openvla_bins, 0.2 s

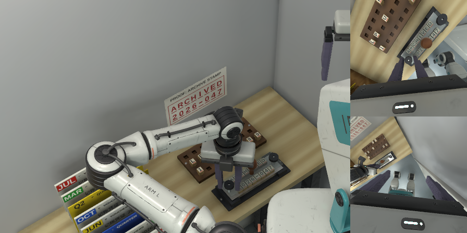R 402 -95 1293, 9 64 76, 99 2 -13, 128. L 143 179 1551, 9 64 77, 98 9 -19, 34. Camera 2149, -9 -64 -76

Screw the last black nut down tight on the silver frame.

128 128 128 128 128 128 255 128 128 128 120 71 60 68
